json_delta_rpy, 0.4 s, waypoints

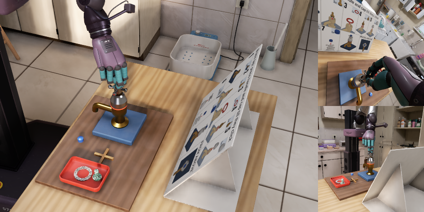R 537 -243 193, 0 -1 -100, 68 -73 1, 7, tips 15 36 124, 24 58 126, 6 57 125, -10 40 66, -22 39 60. Camera 860 -1102 946, -17 72 -68, 97 25 2

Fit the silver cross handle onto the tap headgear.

{"arm": {"position": {"x": -0.5, "y": 0.6, "z": -11.3}, "rotation": {"roll": 0.1, "pitch": 0.1, "yaw": 0.0}, "thumb": {"thumb_x": 0.1, "thumb_y": 0.0, "thumb_z": 0.0}, "index": {"index_x": -0.2, "index_y": 0.0, "index_z": 0.3}, "middle": {"middle_x": 0.1, "middle_y": 1.3, "middle_z": 0.7}, "ring": {"ring_x": -0.1, "ring_y": -0.6, "ring_z": 0.0}, "little": {"little_x": 0.6, "little_y": 0.1, "little_z": 0.5}}}
